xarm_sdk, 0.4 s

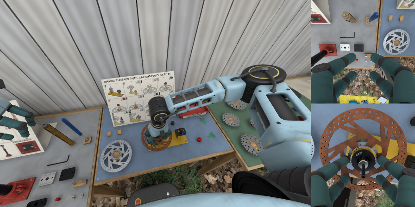R 352 -75 884, 0 0 -100, 21 -98 0, 48, tips 19 -32 131, 19 32 131, -19 31 131, -19 -32 131. L 369 352 1098, 0 0 -100, 0 -100 0, 24, tips 19 20 131, 19 -20 131, -19 -20 131, -19 20 131. Base. Camera 129 -15 1400, 64 -14 -76, -21 -98 0
right.set_servo_cartesian([352.0, -74.9, 883.5, 179.8, 0.1, 12.1])
right.set_gripper_position(365)
right.move_thumb(18.8, -32.2, 131.4)
right.move_index(18.6, 32.0, 131.5)
right.move_middle(-18.6, 31.4, 130.6)
right.move_ring(-18.6, -31.9, 131.0)
left.set_servo_cartesian([369.0, 352.1, 1098.0, -180.0, 0.1, 0.0])
left.set_gripper_position(179)
left.move_thumb(18.6, 20.0, 131.3)
left.move_index(18.6, -19.7, 131.3)
left.move_middle(-18.6, -19.7, 131.3)
left.move_ring(-18.6, 19.7, 131.3)
base.move(0.0, 0.0, 0.0)

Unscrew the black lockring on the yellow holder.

right.set_servo_cartesian([357.5, -56.7, 884.0, 179.9, 0.0, -48.0])
right.set_gripper_position(364)
right.move_thumb(18.9, -33.0, 130.9)
right.move_index(18.6, 32.2, 131.4)
right.move_middle(-18.6, 31.7, 130.7)
right.move_ring(-18.6, -31.6, 130.9)
left.set_servo_cartesian([369.1, 352.0, 1098.3, -180.0, 0.1, 0.0])
left.set_gripper_position(181)
left.move_thumb(18.6, 20.1, 130.8)
left.move_index(18.6, -20.1, 131.5)
left.move_middle(-18.6, -20.1, 131.5)
left.move_ring(-18.6, 20.1, 131.5)
base.move(0.0, -0.1, 0.0)
